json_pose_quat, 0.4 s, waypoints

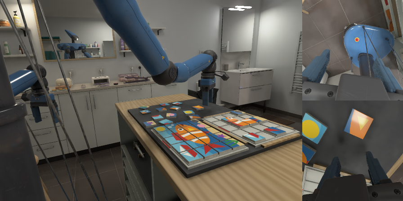R 533 -520 929, 0 -1 -100, 93 -37 0, 56. L 235 217 911, 0 0 -100, 0 -100 0, 94. Base. Camera -368 -460 1172, 93 25 -25, 25 -97 -6
{"right": {"position": [0.533, -0.520, 0.929], "rotation": [0.002, 0.826, 0.563, -0.002], "gripper": 0.056}, "left": {"position": [0.235, 0.217, 0.911], "rotation": [0.002, 1.000, -0.001, 0.000], "gripper": 0.094}, "base": [0.000, 0.000, 0.000]}

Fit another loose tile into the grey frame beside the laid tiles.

{"right": {"position": [0.574, -0.412, 0.928], "rotation": [-0.002, 0.679, 0.734, -0.002]}}
